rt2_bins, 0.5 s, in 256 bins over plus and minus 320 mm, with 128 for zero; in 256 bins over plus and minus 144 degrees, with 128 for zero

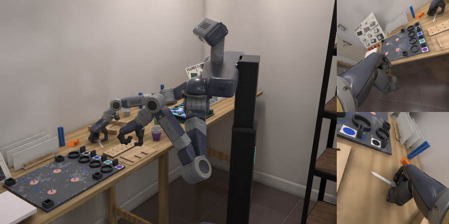R 671 -35 -4, 0 0 -100, 77 64 0, 15, tips 17 26 106, 17 68 107, 6 43 74, -10 40 66, -21 39 59. L 322 381 220, 0 0 -100, -100 0 0, 15, tips 17 -26 107, 17 -68 108, 6 -44 74, -10 -40 66, -21 -39 60. Base. Camera -195 1729 934, 24 -90 -36, -97 -26 0

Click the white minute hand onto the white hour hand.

0 128 128 128 128 128 128 240 128 130 128 128 124 128 128 128 128 128 128 128 128 128 128 128 128 128 128 128 128 215 128 128 128 128 128 128 128 128 128 128 128 128 128 128 128 128 128 128
